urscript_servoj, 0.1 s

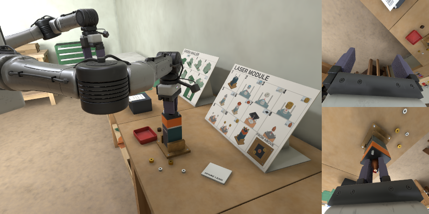R joints 76 83 -80 102 87 -87 -86, 432 -530 173, 0 -1 -100, -97 -25 0, 19. L joints 103 6 -85 94 103 -96 89, 441 -80 330, 0 0 -100, 0 -100 0, 94. Torso joints 361. Base. Camera -128 -963 495, 69 60 -40, 63 -77 -6
servoj([1.3349, 1.4507, -1.4020, 1.7758, 1.5232, -1.5171, -1.5038]) # right
rq_move(204) # right
servoj([1.7921, 0.1042, -1.4784, 1.6384, 1.7990, -1.6688, 1.5561]) # left
rq_move(0) # left
set_torso([0.361])
set_base([0.000, 0.000, 0.0000])

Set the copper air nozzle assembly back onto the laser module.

servoj([1.3316, 1.4504, -1.4029, 1.7751, 1.5231, -1.5124, -1.5044]) # right
rq_move(175) # right
set_base([0.000, 0.000, -0.0001])
